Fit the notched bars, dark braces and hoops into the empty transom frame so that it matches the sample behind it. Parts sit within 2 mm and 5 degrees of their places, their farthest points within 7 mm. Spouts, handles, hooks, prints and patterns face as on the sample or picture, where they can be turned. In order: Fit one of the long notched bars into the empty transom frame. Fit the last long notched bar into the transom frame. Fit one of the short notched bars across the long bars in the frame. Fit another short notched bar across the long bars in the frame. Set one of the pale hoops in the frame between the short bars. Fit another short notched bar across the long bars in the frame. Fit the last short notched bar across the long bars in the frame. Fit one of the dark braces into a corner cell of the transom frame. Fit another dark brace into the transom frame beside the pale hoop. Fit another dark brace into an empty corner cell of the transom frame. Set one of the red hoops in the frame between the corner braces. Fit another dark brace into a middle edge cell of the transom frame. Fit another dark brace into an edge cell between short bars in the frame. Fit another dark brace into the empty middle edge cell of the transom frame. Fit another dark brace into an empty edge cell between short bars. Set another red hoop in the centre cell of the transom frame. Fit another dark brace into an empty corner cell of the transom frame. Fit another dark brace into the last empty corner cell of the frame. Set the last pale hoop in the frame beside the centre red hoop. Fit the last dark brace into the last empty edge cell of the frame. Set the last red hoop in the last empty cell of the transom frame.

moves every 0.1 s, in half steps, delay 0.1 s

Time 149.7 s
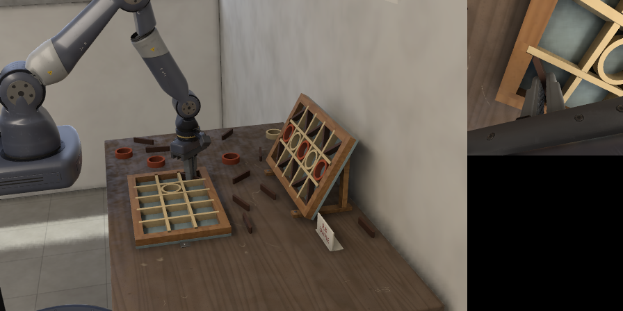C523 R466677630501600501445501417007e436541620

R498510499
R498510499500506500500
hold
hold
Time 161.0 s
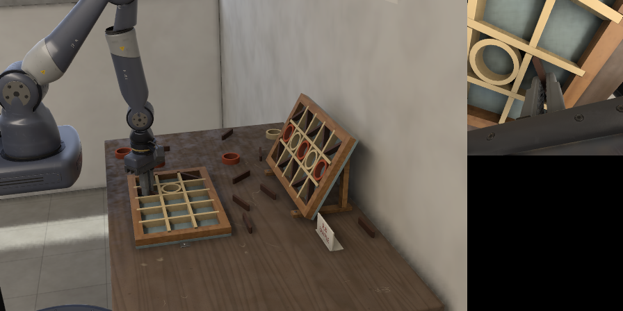C523 R438677606501600500442500418007e434535605

R499516498500498500500
R499516498500496500500
R499514498500502500500
R499512498500508500500
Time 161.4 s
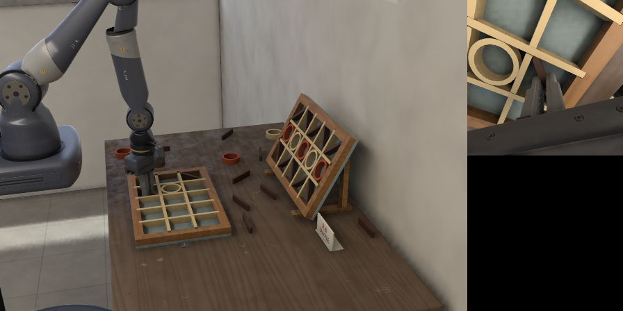C523 R438678606501600500444500417007e434535606

R500510500
hold
hold
R499506498500504500513
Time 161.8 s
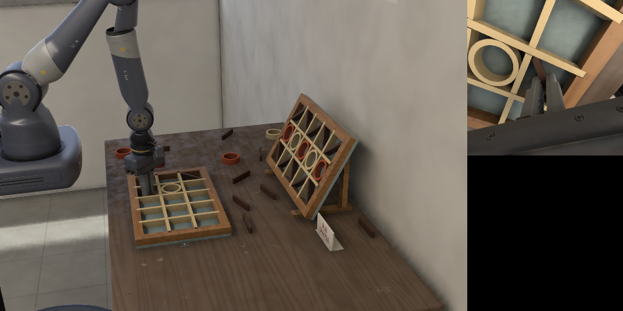C523 R438678606501600500442500418007e434535606

R499500498
hold
hold
hold
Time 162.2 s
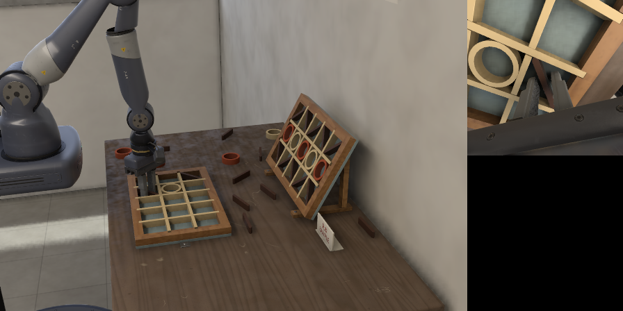C523 R438678606501600500441500419020e434535606

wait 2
R498482501500500500503
R499466504
R498456530500496500500
R495458557500490500500
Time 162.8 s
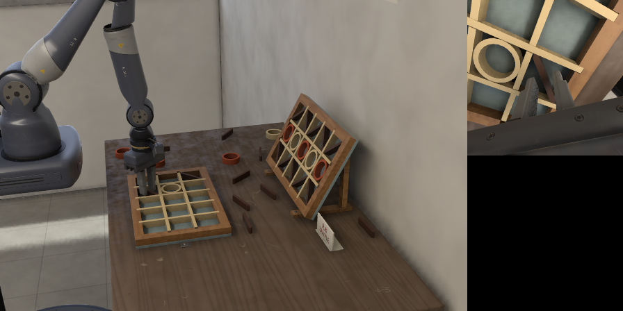C523 R438674607501600500441500419023e431532606

R496468588500482500500
R495482607500474500500
R494490618500470500500
R495494616502468499500
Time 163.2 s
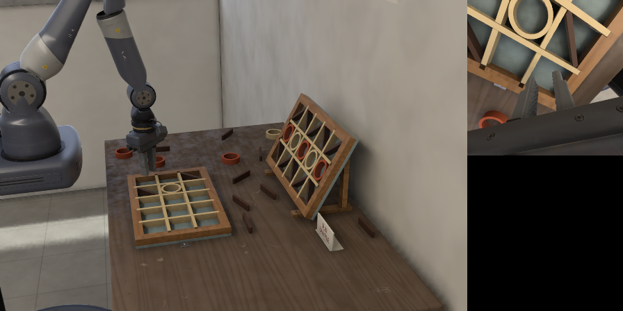C523 R437667625501600499452500412023e422526619

R496498619502464501500
R496500618502462501500
R494500618502464499500
R495500620502464499500
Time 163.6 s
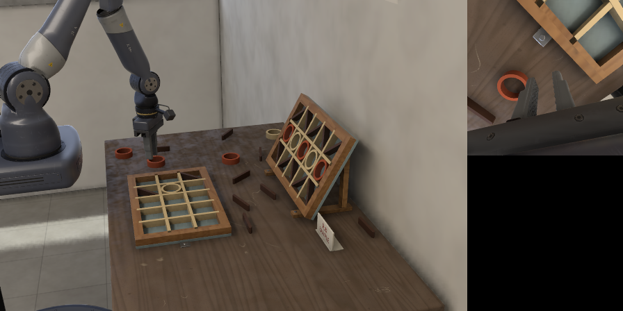C523 R435666650501600500476500403023e415528635

R495502620500464500500
R495506614501468502500
R495508601502474501500
R496508582502480499500
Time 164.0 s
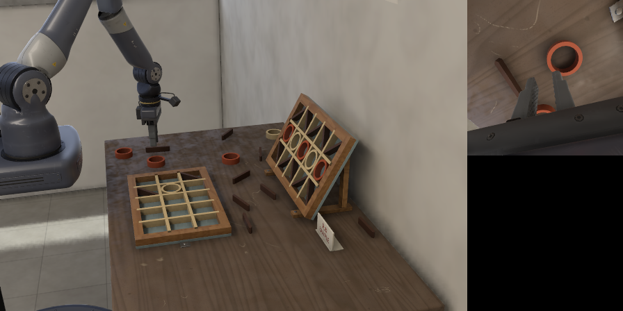C523 R434667676501600499502499400023e410533649

R499510554502486499500
R499512534502492499500
R500506515
hold
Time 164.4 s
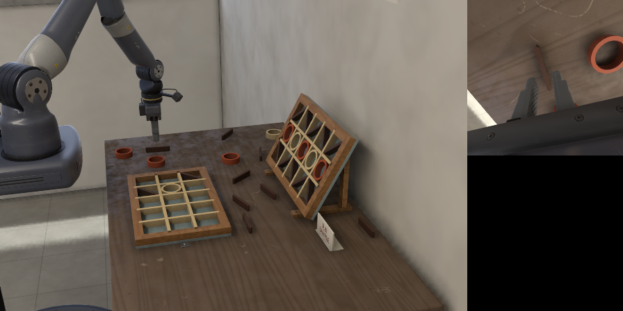C523 R433669690501600500514500401023e408538656

R499498498500500500500
hold
hold
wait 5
R503516495501502502500
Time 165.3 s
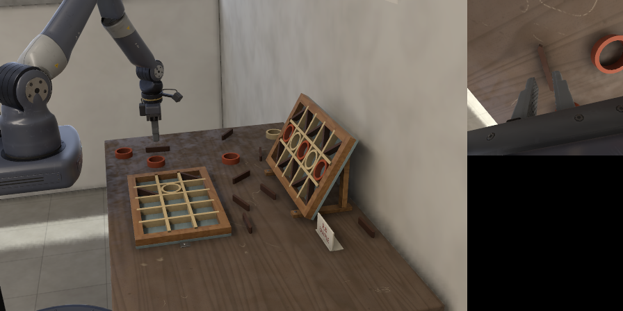C523 R433670691501600500514500401023e408538656

R504534493
R502538493500502500500
R501532496500502500500
R499524498
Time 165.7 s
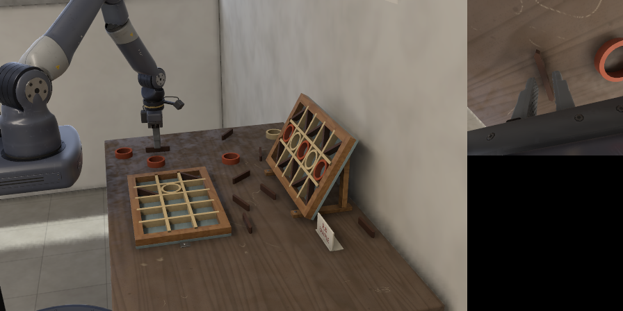C523 R434676690500600500512500401023e411543658

R499516498
hold
hold
hold
R499498498500500500477
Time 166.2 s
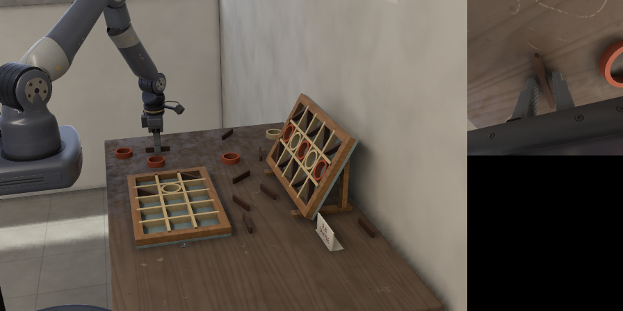C523 R434679690500600500512500401023e412546660

hold
hold
hold
hold
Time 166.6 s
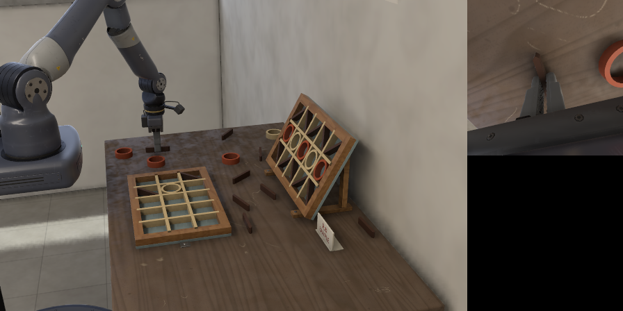C523 R434679690500600500512500401007e412546660

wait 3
R499484498
R498468494
R498458471500494500500
R498458442500486500500
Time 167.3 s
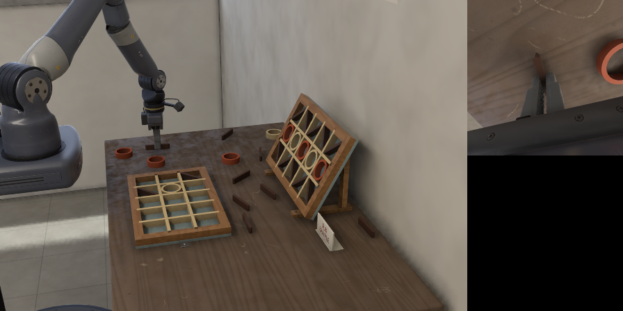C523 R434676690500600500512500401007e411543658

R498468413500474500500
R497480395500464500500
R497488388500458500500
R497494388500454500500
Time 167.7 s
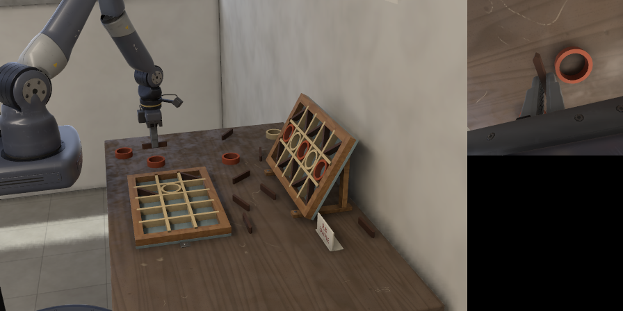C523 R434669672500600500530500405007e412534648

R497496388498450501500
R499498388498450499500
R499498386499452498500
R497500388500454500500
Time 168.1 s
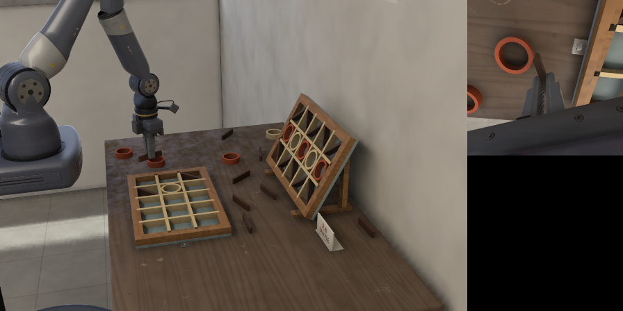C523 R434669648500600500562500422007e417529635

R497504401500462500500
R498506420498470501500
R500508442498480499500
R500508465499490498500
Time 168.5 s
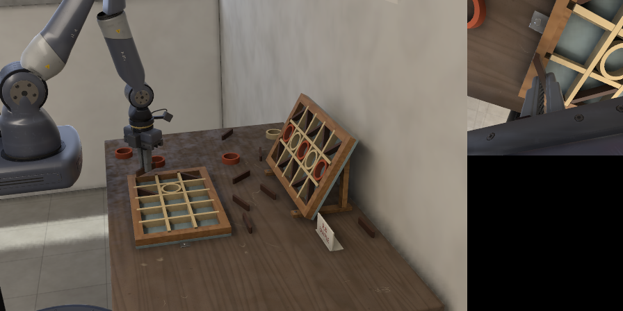C523 R434669627500600500582500443007e423528622

R499506482500496500500
hold
hold
hold
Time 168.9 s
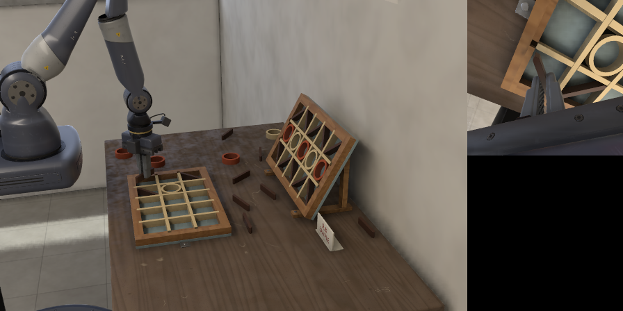C523 R434671622500600500585500447007e425529618

hold
hold
R500500500
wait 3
R498504501
R498510501500498500500
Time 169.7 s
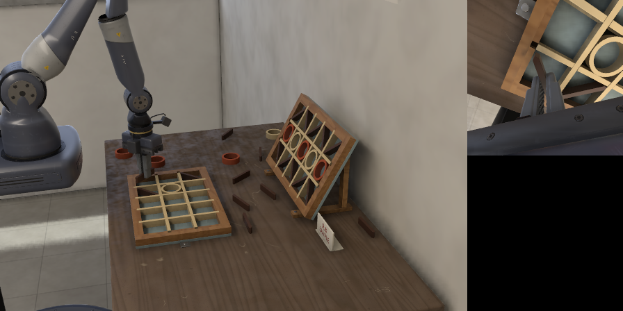C523 R434671622500600500585500447007e425529619

R500512500
R500510500
hold
hold
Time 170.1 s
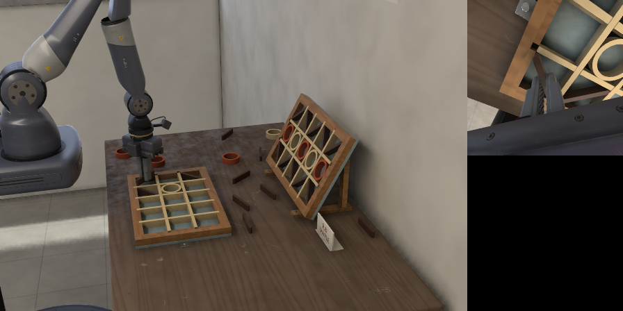C523 R434673623500600500585500447007e427531620

hold
R499504498500498500500
R499508498500496500500
R499514498500492500500
R498516499500490500500
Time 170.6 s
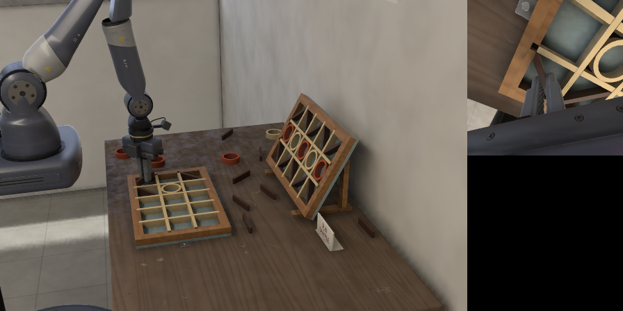C523 R434674622500600500586500449007e428532620

R498520501500492500500
R498524501
R498524501
R498518501
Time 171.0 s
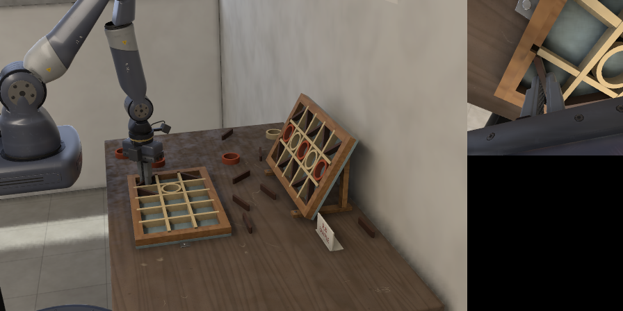C523 R434677622500600500587500452007e431535621

R498514501501502502500
R498514501501504502500
R498512501500498500500
R498508501500494500500
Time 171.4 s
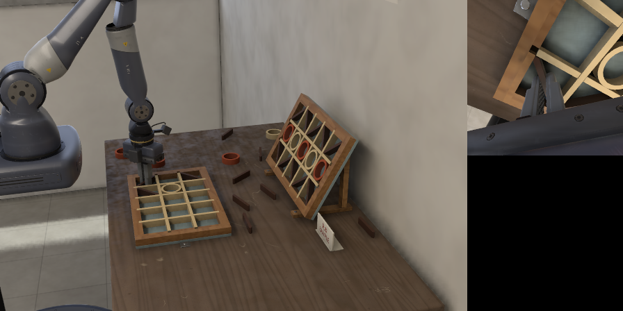C523 R434678622500600500587500450007e431535621

hold
hold
R498504501500494500513
R498500501
